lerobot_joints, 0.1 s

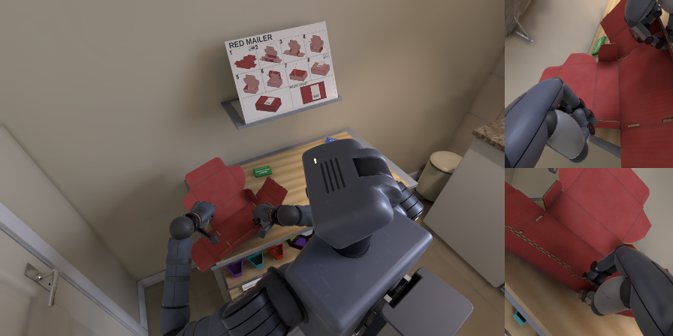R joints 24 22 -57 129 -5 -96 55, 426 -37 45, 15 2 -99, 98 10 15, 0, tips 15 39 124, 23 50 125, 5 50 125, -10 43 56, -22 42 51. L joints 27 34 -23 116 56 -70 -27, 525 128 115, 32 -9 -94, -44 87 -23, 0, tips 21 -44 80, 18 -46 124, 6 -44 74, -10 -40 66, -22 -39 59. Torso joints 729. Base. Camera -89 298 940, 62 -39 -69, -59 -81 -7
{"right_j1.pos": 23.8, "right_j2.pos": 21.5, "right_j3.pos": -57.4, "right_j4.pos": 128.6, "right_j5.pos": -5.1, "right_j6.pos": -95.7, "right_j7.pos": 54.8, "right_grip.pos": 0, "right_thumb_x.pos": 14.7, "right_thumb_y.pos": 38.8, "right_thumb_z.pos": 123.5, "right_index_x.pos": 23.2, "right_index_y.pos": 50.4, "right_index_z.pos": 124.6, "right_middle_x.pos": 5.3, "right_middle_y.pos": 50.4, "right_middle_z.pos": 124.9, "right_ring_x.pos": -10.3, "right_ring_y.pos": 43.0, "right_ring_z.pos": 55.8, "right_little_x.pos": -22.0, "right_little_y.pos": 41.8, "right_little_z.pos": 51.2, "left_j1.pos": 26.6, "left_j2.pos": 34.0, "left_j3.pos": -23.3, "left_j4.pos": 116.2, "left_j5.pos": 56.0, "left_j6.pos": -69.8, "left_j7.pos": -26.6, "left_grip.pos": 0, "left_thumb_x.pos": 21.2, "left_thumb_y.pos": -43.7, "left_thumb_z.pos": 80.4, "left_index_x.pos": 17.7, "left_index_y.pos": -46.2, "left_index_z.pos": 124.0, "left_middle_x.pos": 6.5, "left_middle_y.pos": -43.8, "left_middle_z.pos": 74.5, "left_ring_x.pos": -10.1, "left_ring_y.pos": -40.1, "left_ring_z.pos": 66.3, "left_little_x.pos": -22.1, "left_little_y.pos": -38.8, "left_little_z.pos": 59.5, "t1.pos": 729.0, "forward.pos": 0.0, "left.pos": 0.0, "turn_left.pos": 0.0}

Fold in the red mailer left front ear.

{"right_j1.pos": 23.5, "right_j2.pos": 21.7, "right_j3.pos": -57.6, "right_j4.pos": 127.6, "right_j5.pos": -5.1, "right_j6.pos": -94.9, "right_j7.pos": 55.0, "right_grip.pos": 0, "right_thumb_x.pos": 19.0, "right_thumb_y.pos": 74.7, "right_thumb_z.pos": 103.6, "right_index_x.pos": 18.7, "right_index_y.pos": 33.7, "right_index_z.pos": 116.0, "right_middle_x.pos": 4.7, "right_middle_y.pos": 33.9, "right_middle_z.pos": 114.7, "right_ring_x.pos": -10.6, "right_ring_y.pos": 42.5, "right_ring_z.pos": 56.3, "right_little_x.pos": -21.5, "right_little_y.pos": 41.3, "right_little_z.pos": 51.6, "left_j1.pos": 28.7, "left_j2.pos": 37.2, "left_j3.pos": -24.3, "left_j4.pos": 120.9, "left_j5.pos": 61.1, "left_j6.pos": -81.2, "left_j7.pos": -19.6, "left_grip.pos": 0, "left_thumb_x.pos": 21.5, "left_thumb_y.pos": -43.9, "left_thumb_z.pos": 79.8, "left_index_x.pos": 17.2, "left_index_y.pos": -47.7, "left_index_z.pos": 124.4, "left_middle_x.pos": 6.5, "left_middle_y.pos": -43.8, "left_middle_z.pos": 74.4, "left_ring_x.pos": -10.2, "left_ring_y.pos": -39.7, "left_ring_z.pos": 67.1, "left_little_x.pos": -21.8, "left_little_y.pos": -38.6, "left_little_z.pos": 60.2, "t1.pos": 728.5, "forward.pos": 0.0, "left.pos": 0.0, "turn_left.pos": 0.0}
